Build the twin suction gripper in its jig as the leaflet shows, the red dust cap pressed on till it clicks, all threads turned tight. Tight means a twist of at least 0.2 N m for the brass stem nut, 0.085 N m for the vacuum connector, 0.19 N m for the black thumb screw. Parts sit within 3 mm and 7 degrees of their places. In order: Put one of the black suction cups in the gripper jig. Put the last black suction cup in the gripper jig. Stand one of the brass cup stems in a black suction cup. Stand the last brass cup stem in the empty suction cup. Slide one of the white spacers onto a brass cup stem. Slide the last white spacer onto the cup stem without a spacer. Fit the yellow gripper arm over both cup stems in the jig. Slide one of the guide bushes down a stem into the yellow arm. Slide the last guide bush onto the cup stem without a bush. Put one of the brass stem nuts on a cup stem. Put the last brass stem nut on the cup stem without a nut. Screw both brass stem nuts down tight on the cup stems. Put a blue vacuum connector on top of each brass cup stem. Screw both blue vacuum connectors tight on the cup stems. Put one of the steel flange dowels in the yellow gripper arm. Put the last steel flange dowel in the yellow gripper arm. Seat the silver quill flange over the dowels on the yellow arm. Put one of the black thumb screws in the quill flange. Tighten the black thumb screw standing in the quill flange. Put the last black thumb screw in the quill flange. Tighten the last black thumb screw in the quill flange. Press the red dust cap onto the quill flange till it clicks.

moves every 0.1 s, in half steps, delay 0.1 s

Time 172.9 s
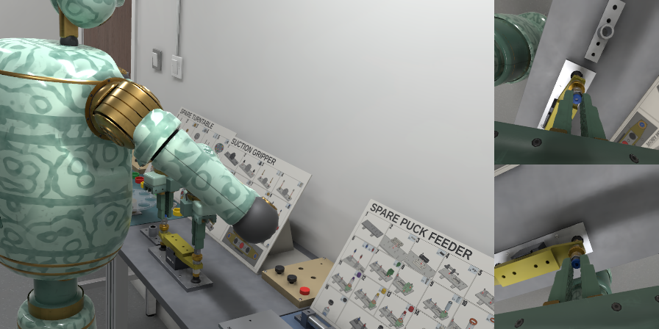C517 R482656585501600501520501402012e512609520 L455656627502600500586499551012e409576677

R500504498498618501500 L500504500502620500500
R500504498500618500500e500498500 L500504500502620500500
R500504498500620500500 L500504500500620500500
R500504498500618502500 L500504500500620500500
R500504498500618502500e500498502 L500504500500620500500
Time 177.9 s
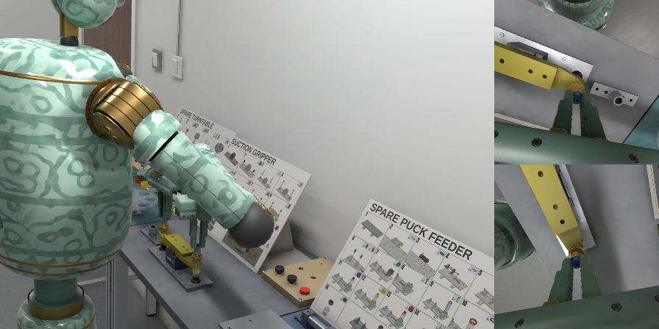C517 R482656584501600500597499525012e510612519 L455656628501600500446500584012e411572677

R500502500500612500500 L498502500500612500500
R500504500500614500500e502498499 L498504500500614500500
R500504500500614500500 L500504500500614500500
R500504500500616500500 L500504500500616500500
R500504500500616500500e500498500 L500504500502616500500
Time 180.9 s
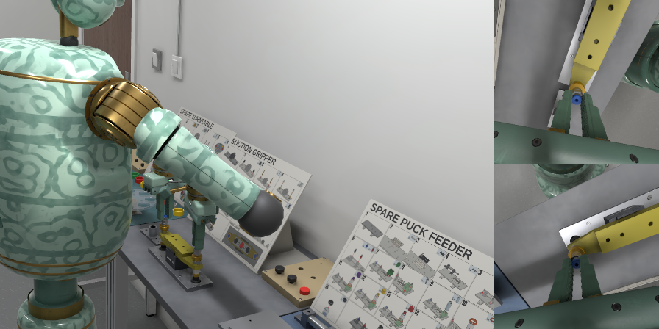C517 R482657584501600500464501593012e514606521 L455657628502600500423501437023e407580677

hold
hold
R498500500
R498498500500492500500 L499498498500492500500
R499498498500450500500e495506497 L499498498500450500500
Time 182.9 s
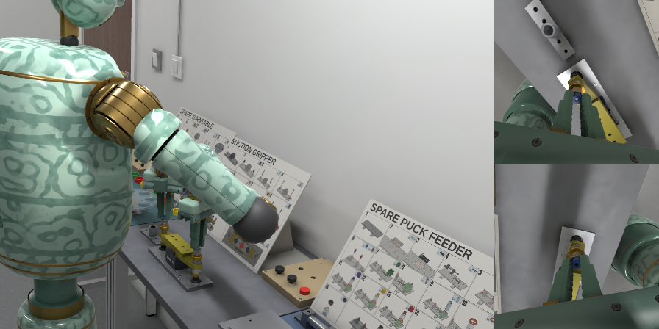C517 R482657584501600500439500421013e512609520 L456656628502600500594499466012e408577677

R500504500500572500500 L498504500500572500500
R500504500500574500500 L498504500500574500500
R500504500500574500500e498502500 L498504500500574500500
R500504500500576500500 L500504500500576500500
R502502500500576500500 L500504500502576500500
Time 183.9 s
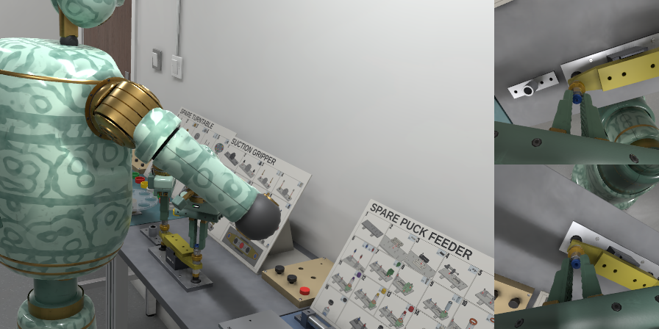C517 R482657585501600500407501538013e513608520 L455657628502600500494500400013e407579677

R500500498500574500500 L499502498500576500500
R500500500500574500500 L499500498500574500500
R500500500500576500500e500502502 L499500498500574502500
R500500500500570500500 L499500498500570502500
R498500500500544500500 L499500498500544500500
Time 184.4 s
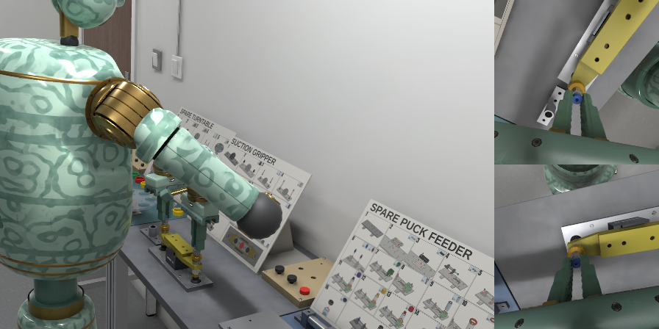C517 R482657584501600500452501588013e513607520 L456657628501600500432501427013e407580677

hold
hold
hold
R498500500500500500511 L500500498500500500511
hold
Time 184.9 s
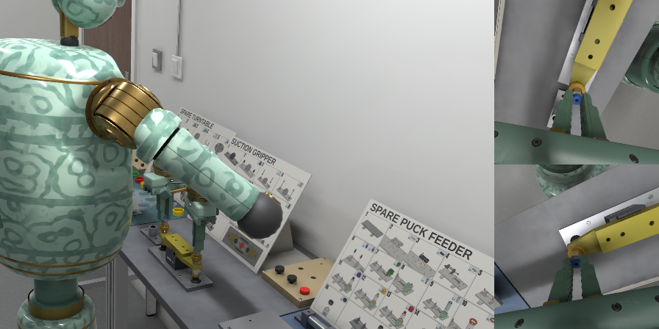C517 R482657584501600500464501593023e514607521 L455657628501600500423501436015e407581677

hold
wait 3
R500494500 L498494500
R500484500 L498484500
R513478497 L496478509500488500500
R534476496 L487476526500466500500
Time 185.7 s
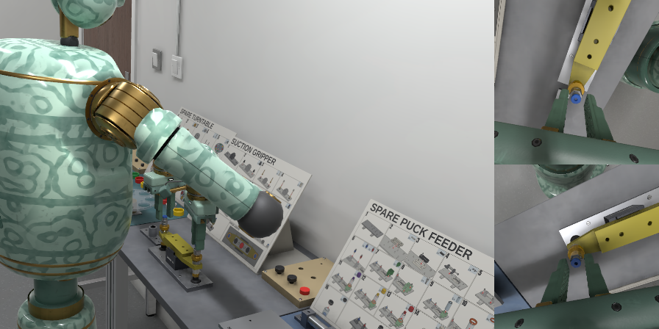C517 R482655584501600500464500593023e515605521 L455655628501600500424501435024e406579678

R563484495500502500500 L479488542500442500519
R590498494501508496500 L474512555500422500500
R605512494502516492500 L471532557500412500500
R611518493502522490500e497496462 L474540553500408500500
R613522494503526488500 L475546549500406500500
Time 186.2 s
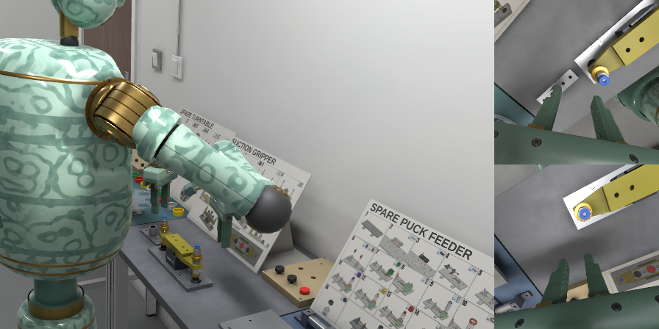C517 R501654583504600500470501595023e517601513 L450656639501600500470501405043e397578683

R611526493503530486500 L476552545500408500500
R611530493502532484500 L480556538500418500500
R613530496502530484500 L487554528500436500500
R610530497502528484500 L492538515500460498500
R610532499502528484500 L497516505
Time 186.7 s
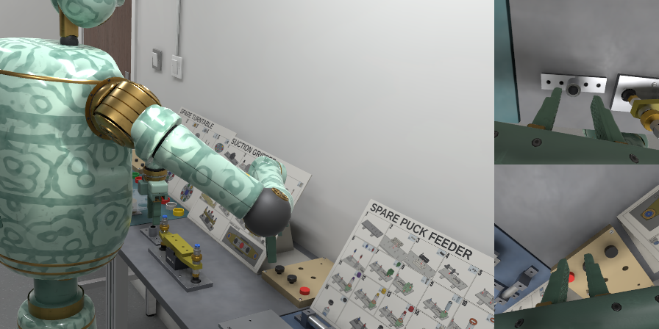C517 R531661581515599499496501600023e516601510 L445670650501600500546500411043e388584684

R605534500499524487500 L500502502500498500500
R602536503501518490500
R588532510500510492500
R569528513
R543518511
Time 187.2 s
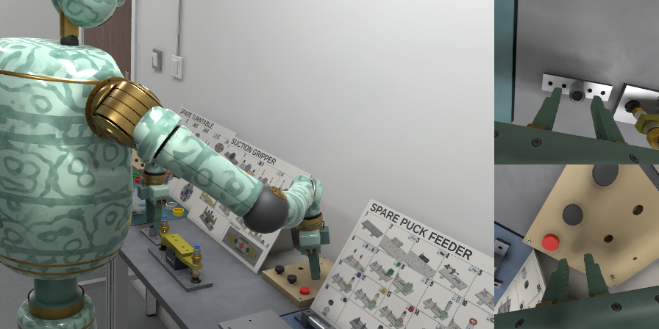C517 R559670581523597495515501599023e516603520 L444672651501600500552500415043e387586683

R517508506
R503500503502500499500
hold
hold
R502512500 L499516498
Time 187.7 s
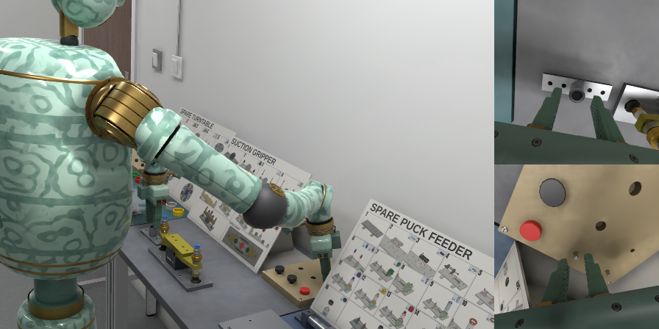C517 R564673582524597496516500599023e516603524 L444672651501600500552500414043e387586683

R504524499 L499530498
R502522500 L500526498
R500510500 L500512500500500500473
hold
hold
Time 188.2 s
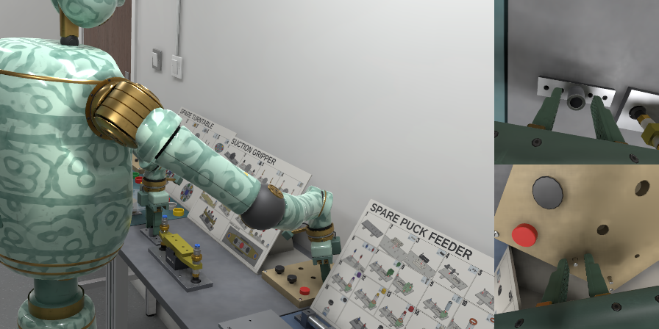C517 R565677582524597496516500599023e515604526 L444677651501600500552500414031e388589682

hold
R500500500500500500477
hold
L500498500500500498490
hold
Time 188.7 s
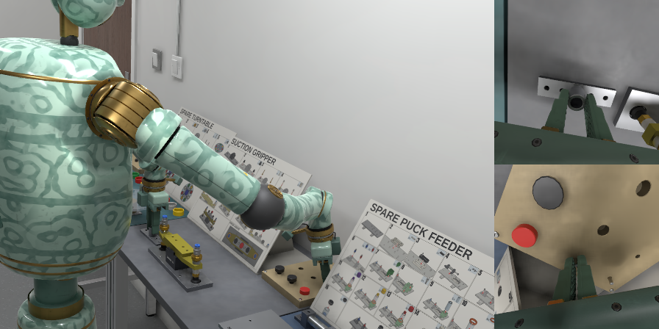C517 R565677582524597496516500599005e515605526 L444677651501600500552500414024e388589682

hold
L498494500
R500496500 L498486500
R500488500 L500476500
R500480500 L500468500
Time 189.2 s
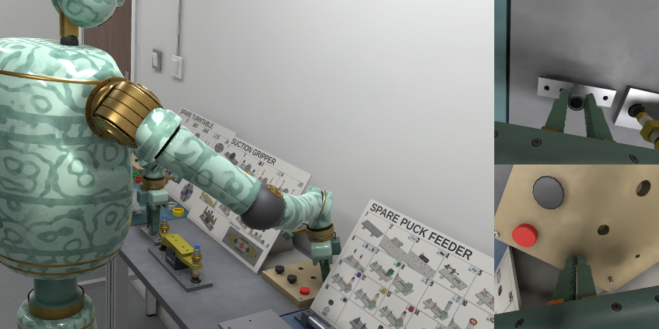C517 R565676582524597496516501599005e515604526 L444675651502600500552499414023e387588683

R500476500 L500464500
R496474501 L500466498
R473468501 L498480500
R446464501 L498492500
R419464508498490500500
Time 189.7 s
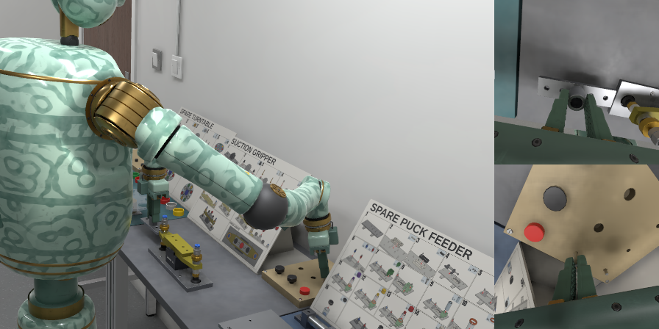C517 R560668583525597496515500599005e516603521 L444668651502600500552499414023e387583684

R399466518498480500500
R386470525500466502500
R383474528500454502500
R384476532498446501500
R384478534498442501500
